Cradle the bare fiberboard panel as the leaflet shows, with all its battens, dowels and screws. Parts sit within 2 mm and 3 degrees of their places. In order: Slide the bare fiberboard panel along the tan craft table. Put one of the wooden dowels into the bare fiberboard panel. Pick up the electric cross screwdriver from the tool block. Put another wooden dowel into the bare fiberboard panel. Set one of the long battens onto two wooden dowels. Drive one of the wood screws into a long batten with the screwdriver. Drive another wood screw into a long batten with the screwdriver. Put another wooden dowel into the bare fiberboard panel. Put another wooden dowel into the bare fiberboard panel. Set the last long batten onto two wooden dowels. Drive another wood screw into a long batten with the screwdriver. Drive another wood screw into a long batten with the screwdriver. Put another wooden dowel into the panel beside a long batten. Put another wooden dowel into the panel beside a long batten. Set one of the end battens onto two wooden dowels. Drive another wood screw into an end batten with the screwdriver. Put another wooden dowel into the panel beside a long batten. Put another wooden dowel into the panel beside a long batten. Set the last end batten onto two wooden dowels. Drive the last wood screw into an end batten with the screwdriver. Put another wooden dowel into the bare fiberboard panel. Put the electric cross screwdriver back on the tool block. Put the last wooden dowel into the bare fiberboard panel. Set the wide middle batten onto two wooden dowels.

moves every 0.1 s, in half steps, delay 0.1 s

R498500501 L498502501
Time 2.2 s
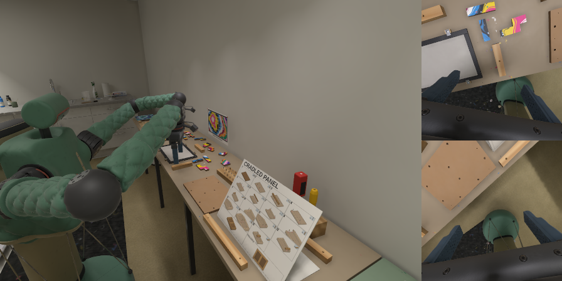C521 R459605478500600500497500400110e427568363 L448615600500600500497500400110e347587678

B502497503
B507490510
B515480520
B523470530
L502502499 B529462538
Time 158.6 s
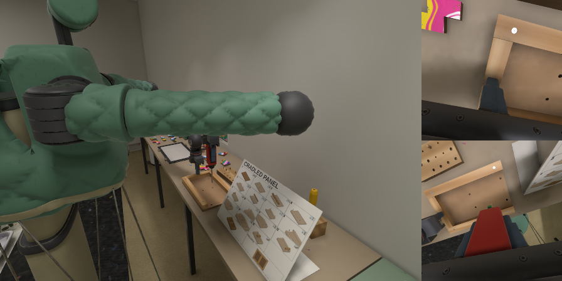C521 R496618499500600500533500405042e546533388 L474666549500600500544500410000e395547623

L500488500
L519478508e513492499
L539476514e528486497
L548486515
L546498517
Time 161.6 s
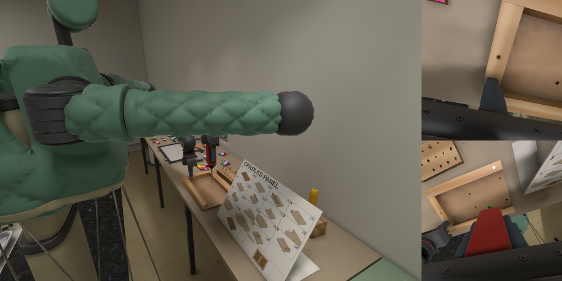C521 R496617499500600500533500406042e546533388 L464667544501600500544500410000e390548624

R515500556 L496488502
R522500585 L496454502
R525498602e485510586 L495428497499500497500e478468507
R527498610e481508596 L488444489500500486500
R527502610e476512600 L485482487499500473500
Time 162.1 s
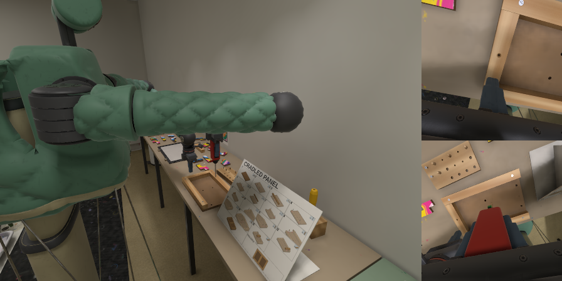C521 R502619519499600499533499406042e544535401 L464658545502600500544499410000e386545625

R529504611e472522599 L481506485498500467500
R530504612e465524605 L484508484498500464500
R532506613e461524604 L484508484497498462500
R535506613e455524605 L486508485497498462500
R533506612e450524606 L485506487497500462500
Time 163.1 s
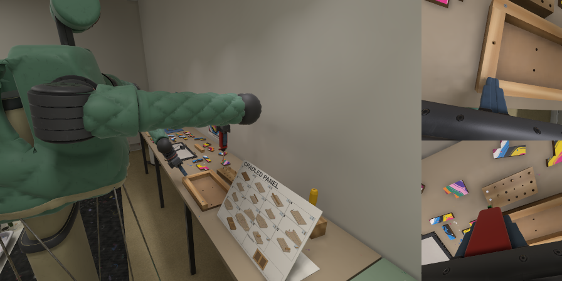C521 R515626569499600499533499405042e527543444 L457663540550587497538475411000e365548624

R501496496 L499516497
L497518498
L498512499
hold
hold
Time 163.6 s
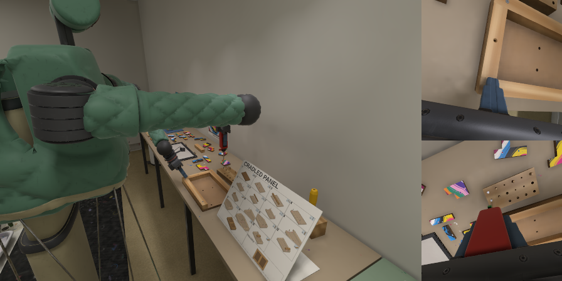C521 R515626569500600500533500406042e526543445 L458666540550586497538475411000e365550624

hold
R499508497
R498518496
R497522498
R498520499
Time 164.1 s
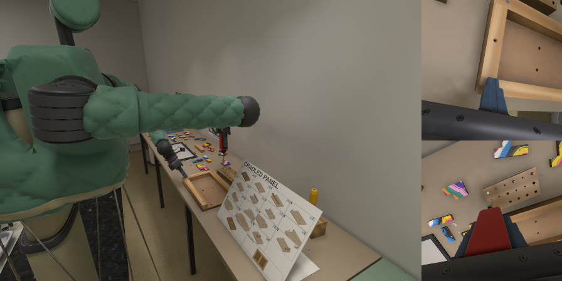C521 R515629569499600499533500406042e526545446 L458666540550586497538475411000e365550624

R498514499
R497512498
R497506498
R499508497
R499510497
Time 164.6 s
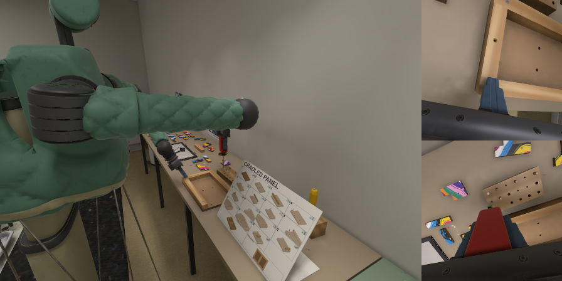C521 R515632569500600500533500405042e525548446 L458666540550586497538475411000e366550624

hold
hold
hold
hold
R498504496
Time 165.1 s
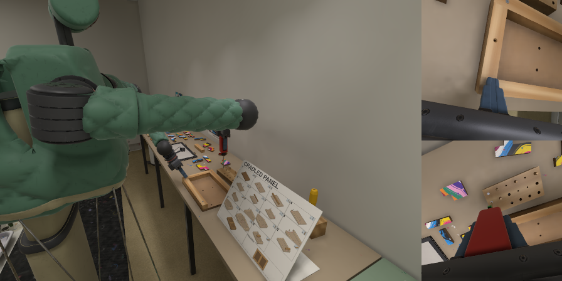C521 R515633569499600500533500406042e525548446 L458666540550586497538475411000e366550624

R498500496
R498492496e493498510
R499472497e496488509
R499450497e499478504
R498438496e500476507
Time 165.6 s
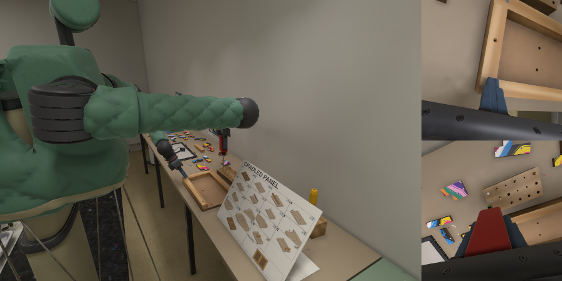C521 R515630569500600500533500405042e525547446 L458666540550586497538475411000e365550624

R498444496e498478506
R498464496e495488511
hold
R498494499
hold
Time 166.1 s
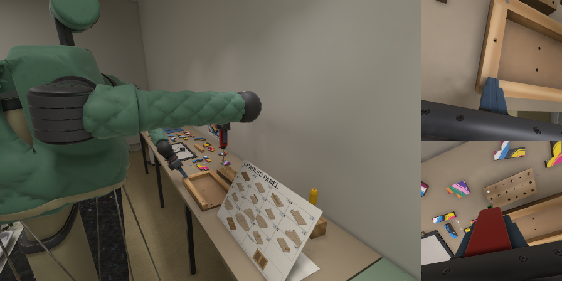C521 R515622569500600500533500405042e527541445 L458666540550586497538475411000e365550624

hold
hold
R498494496
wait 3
R484476492
R465460481
R434464465
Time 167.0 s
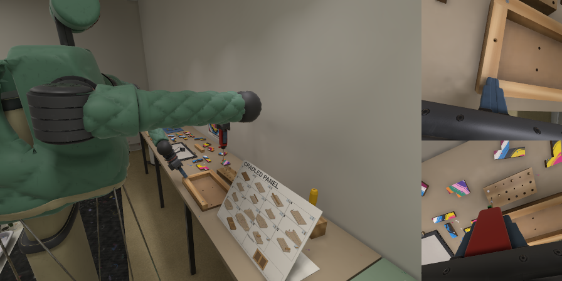C521 R514621569499600499533500406042e527540445 L458666540550586497538475411000e365550624

R406480453e508496484
R393492447e507496486
R392494446e503498495
R390496445e501502498
R393496447e499506502
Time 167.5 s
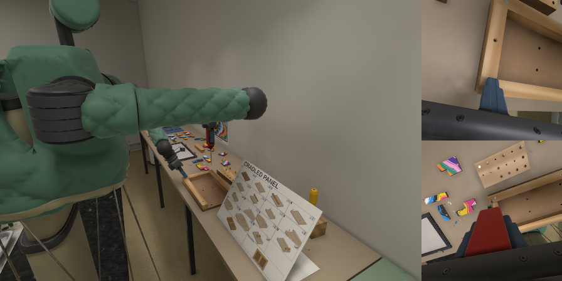C521 R492616558500600500533500405042e531537439 L458666540550586497538475411000e365550624

R417504458e497510505
R444514472
R474512485
hold
hold
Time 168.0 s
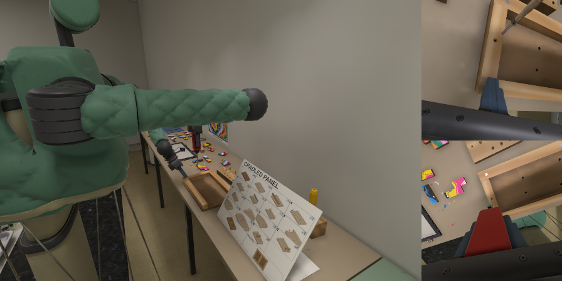C521 R475619549500600500533500406042e531538439 L458666540550586497538475411000e365550624

hold
R497512498
R497528498
R498532499
R501520498
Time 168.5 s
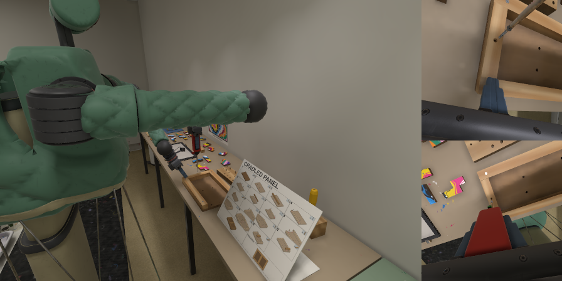C521 R474622549499600499533500405042e530540439 L458666540550586497538475411000e365550624

R499510497
hold
hold
hold
R497512498
R498530499
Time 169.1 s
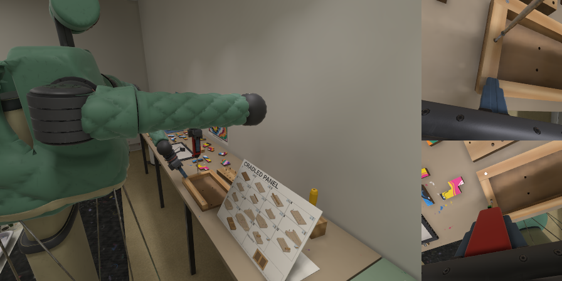C521 R475625549500600500533500405042e530542439 L458666540550586497538475411000e365550624

R498536499
R499524497e492518509
R498516496e494512506
R498514496e495512504
R499516497e495516504
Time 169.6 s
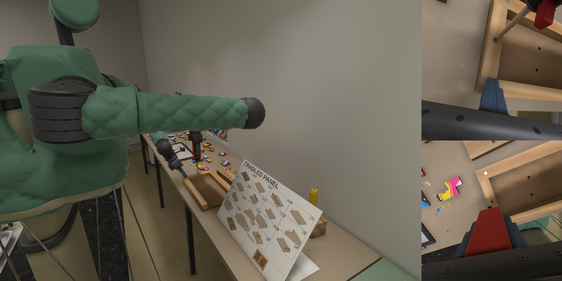C521 R475632549499600500533500406042e529545440 L458666540550586497538475411000e366550624

Re495518504
R499518497
hold
hold
R498518496
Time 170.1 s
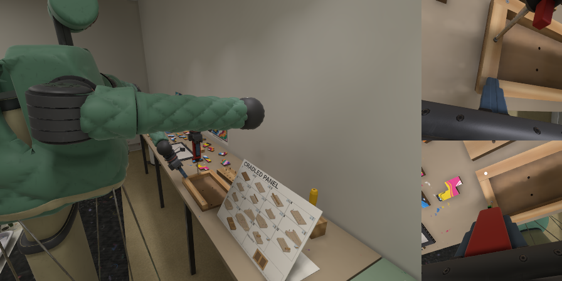C521 R475632549500600499533500406042e529546440 L458666540550586497538475411000e366550624

R498520496
hold
hold
R499520494
hold
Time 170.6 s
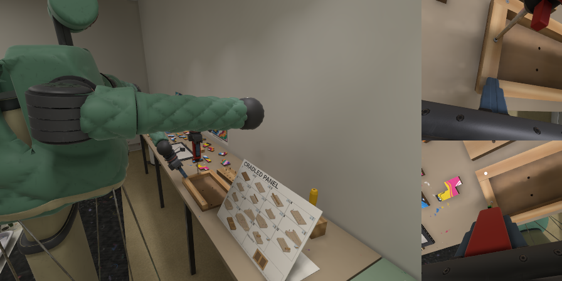C521 R475632550500600499533499406042e529546440 L458666540550586497538475411000e366550624

R498520496502502501500
hold
hold
hold
hold
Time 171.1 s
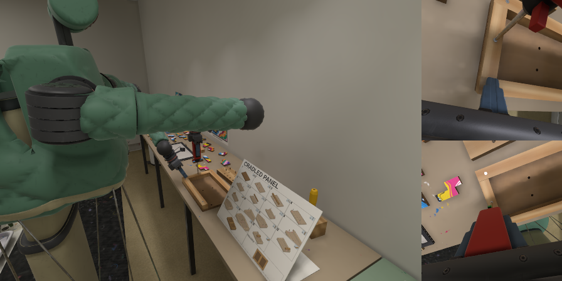C521 R475633549500600499533499406042e529547440 L458666540550586497538475411000e366550624

hold
hold
hold
R499512497
R499492497
